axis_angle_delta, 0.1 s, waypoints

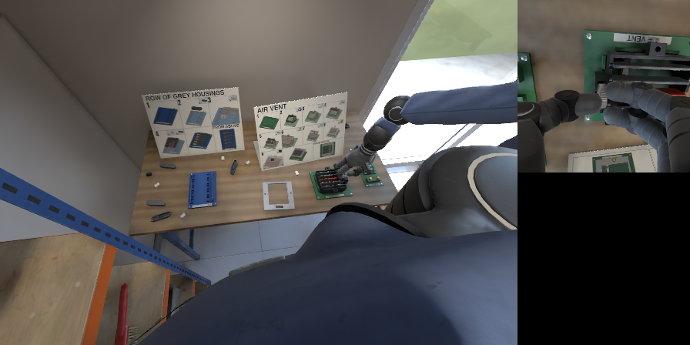R 373 -612 911, 4 9 -100, 35 93 10, 2, tips 0 -13 159, 15 11 161, -15 11 160. Camera 114 -43 1720, 47 -24 -85, -47 -88 0

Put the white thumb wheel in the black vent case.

position: 0.0 -0.1 -0.6; rotation: 0.92 -0.38 0.01 3.3; gripper: 0.0; thumb: 0.0 0.2 -0.1; index: 0.0 -0.4 -0.2; middle: 0.0 -0.2 -0.1
